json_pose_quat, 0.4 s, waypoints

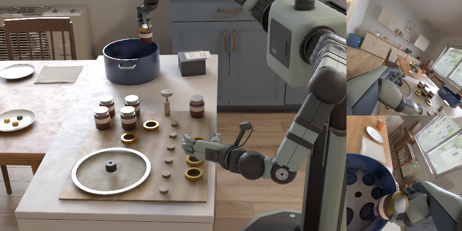R 409 -757 1016, -6 -3 -100, 31 -95 1, 50, tips 13 8 104, 20 70 105, 5 69 106, -9 37 47. L 485 265 1052, -16 -98 -14, -99 16 0, 71, tips 12 2 104, 17 -80 105, 3 -81 105, -11 -81 103. Base. Camera 847 1395 1792, -21 -84 -49, -96 27 -5
{"right": {"position": [0.409, -0.757, 1.016], "rotation": [0.008, 0.987, 0.157, -0.033], "gripper": 0.050, "thumb": [0.013, 0.008, 0.104], "index": [0.020, 0.070, 0.105], "middle": [0.005, 0.069, 0.106], "ring": [-0.009, 0.037, 0.047]}, "left": {"position": [0.485, 0.265, 1.052], "rotation": [0.497, 0.490, -0.577, 0.424], "gripper": 0.071, "thumb": [0.012, 0.002, 0.104], "index": [0.017, -0.080, 0.105], "middle": [0.003, -0.081, 0.105], "ring": [-0.011, -0.081, 0.103]}, "base": [0.000, 0.000, 0.000]}

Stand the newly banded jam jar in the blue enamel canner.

{"right": {"position": [0.408, -0.757, 0.936], "rotation": [0.015, 0.987, 0.157, -0.040], "gripper": 0.034, "thumb": [0.017, 0.048, 0.092], "index": [0.018, 0.048, 0.101], "middle": [0.004, 0.049, 0.100], "ring": [-0.008, 0.036, 0.047]}, "left": {"rotation": [0.497, 0.490, -0.576, 0.425], "middle": [0.003, -0.082, 0.106]}}
